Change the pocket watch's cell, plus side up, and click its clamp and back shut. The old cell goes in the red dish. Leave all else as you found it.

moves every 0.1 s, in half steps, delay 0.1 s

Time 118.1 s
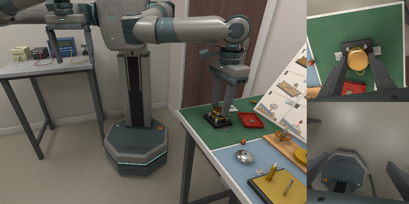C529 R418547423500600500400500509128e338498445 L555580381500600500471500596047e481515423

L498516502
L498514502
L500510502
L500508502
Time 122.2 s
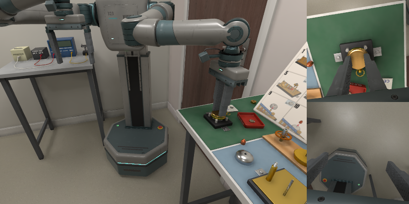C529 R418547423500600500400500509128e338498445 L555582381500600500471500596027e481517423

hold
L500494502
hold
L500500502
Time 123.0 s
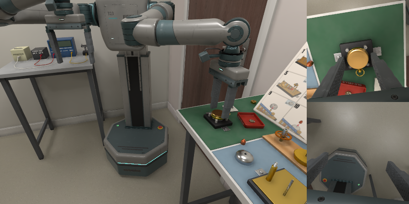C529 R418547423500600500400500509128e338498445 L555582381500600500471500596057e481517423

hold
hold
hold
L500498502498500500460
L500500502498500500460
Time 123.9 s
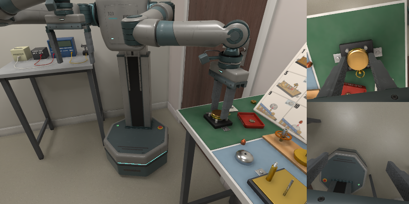C529 R418547423500600500400500509128e338498445 L555583381500600500471500596047e481517423

L501496504
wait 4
L500496502500500500513
hold
hold
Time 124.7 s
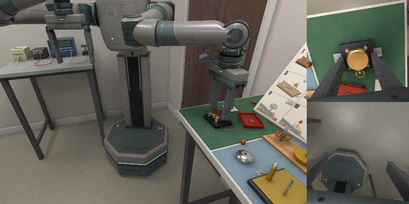C529 R418547423500600500400500509128e338498445 L555583381500600500471500596060e481517423

L500498502
L500488502
L500470502
L503440506500500500540
L506410515
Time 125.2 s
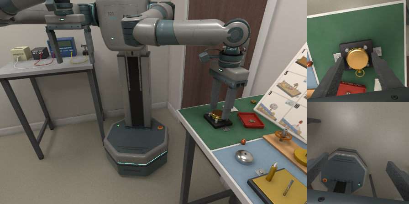C529 R418547423500600500400500509128e338498445 L555582381500600500471500596060e481516423

L512392528
L521386543
Re500504500 L524400551e510442497
L521420547
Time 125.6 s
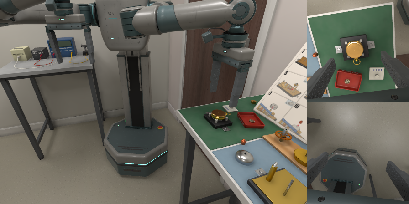C529 R418547423500600500400500509128e338498445 L557567385500600500471500596100e482508423

L515446534
L509470521
hold
hold
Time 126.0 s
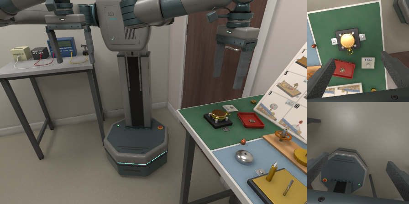C529 R418547423500600500400500509128e338498445 L560556391500600500471500596100e482501423

hold
hold
hold
hold
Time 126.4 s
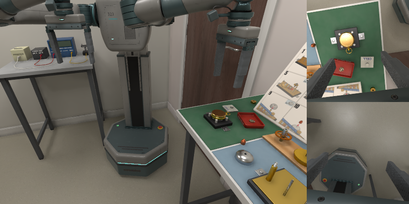C529 R418547423500600500400500509128e338498445 L560556391500600500471500596100e483501423

hold
hold
hold
hold
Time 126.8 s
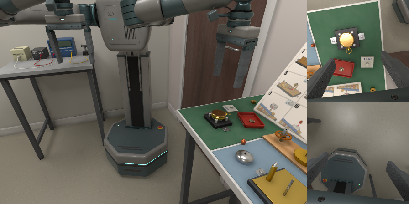C529 R418547423500600500400500509128e338498445 L560556391500600500471500596100e483501423

done
